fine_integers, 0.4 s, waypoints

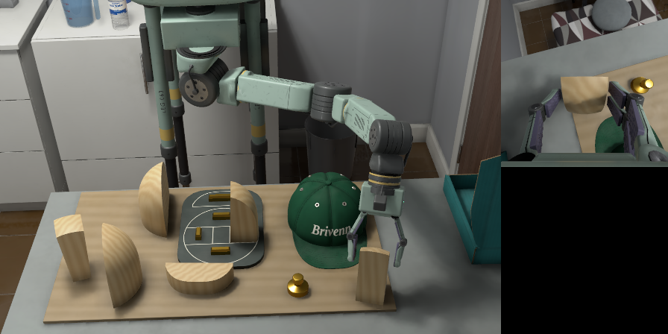R 833 368 915, 46 -13 -88, -28 -96 0, 79. Base. Camera 1820 138 1898, -80 -1 -60, 1 100 -4
83264,36787,91498,29532,-4249,7450,7888,0,0,0

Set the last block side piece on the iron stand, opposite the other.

84006,36530,89973,29541,-4254,7470,7889,-3,4,-1
